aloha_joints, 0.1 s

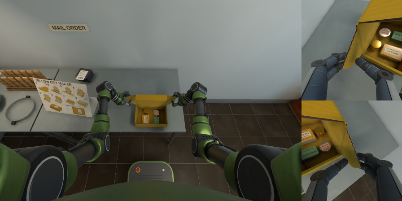R joints 8 15 73 34 -103 4, 597 -173 186, 48 39 -79, 85 -43 31, 18, tips 0 -17 145, 12 18 146, -12 18 146. L joints 7 16 71 34 -103 4, 602 161 186, 47 -40 -79, -86 -40 -31, 17, tips 0 17 144, 12 -17 146, -12 -17 146. Torso joints 827. Base. Head 0 60. Camera 101 0 1036, 50 0 -87, 0 -100 0
[0.121, 0.279, 1.243, 0.585, -1.795, 0.069, 0.13, 0.000, 0.017, 0.144, 0.012, -0.017, 0.146, -0.012, -0.017, 0.146, 0.148, 0.255, 1.275, 0.590, -1.794, 0.075, 0.14, 0.000, -0.017, 0.145, 0.012, 0.018, 0.146, -0.012, 0.018, 0.146, 0.827, 0.000, 0.000, 0.000, -0.002, 1.048]

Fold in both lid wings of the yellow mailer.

[0.121, 0.279, 1.241, 0.585, -1.793, 0.067, 0.13, 0.000, 0.016, 0.145, 0.012, -0.015, 0.147, -0.012, -0.015, 0.147, 0.148, 0.255, 1.275, 0.590, -1.795, 0.075, 0.11, 0.000, -0.013, 0.144, 0.012, 0.015, 0.146, -0.012, 0.015, 0.146, 0.827, 0.000, 0.000, 0.000, -0.002, 1.048]
